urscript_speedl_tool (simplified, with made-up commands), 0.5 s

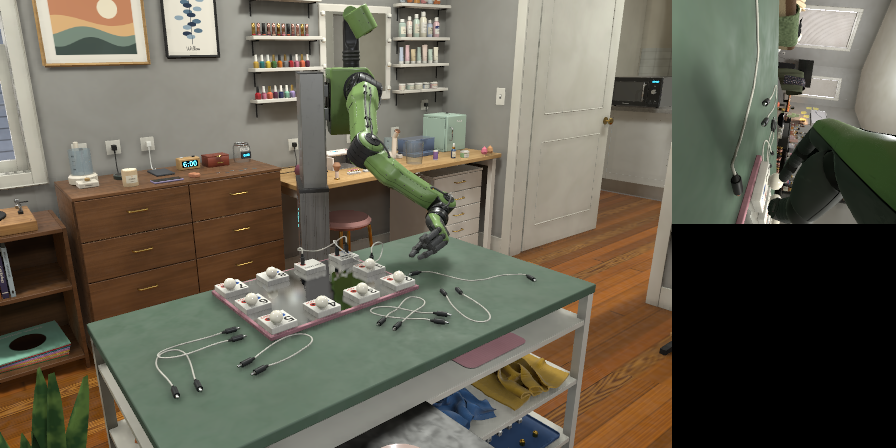R 214 515 1379, -76 47 -45, 43 -16 -89, 11, tips 15 28 125, 15 66 125, 6 44 74, -10 40 66. Base. Camera 1415, -1 29 96, 100 2 0

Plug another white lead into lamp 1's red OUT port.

speedl(in_tool([0.001, -0.001, 0.001, -0.02, 0.02, -0.01]), a=5)
rq_move(226)
set_thumb([0.000, 0.000, 0.000])
set_index([0.000, 0.000, 0.000])
set_middle([0.000, 0.000, 0.000])
set_ring([0.000, 0.000, 0.000])
set_base([0.000, 0.000, 0.000])
